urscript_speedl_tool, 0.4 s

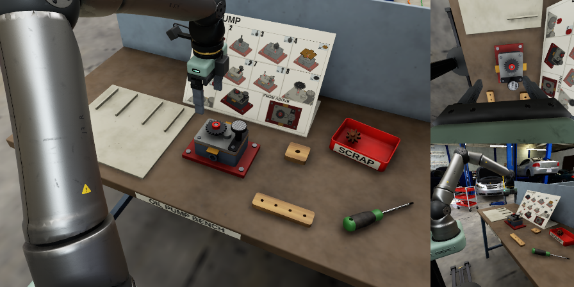R -22 520 687, 0 100 0, 43 0 90, 90. Camera 741, -1 70 71, 100 1 0

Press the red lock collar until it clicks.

speedl(in_tool([-0.001, -0.020, -0.022, 0.00, 0.00, 0.00]), a=5)
rq_move(47)
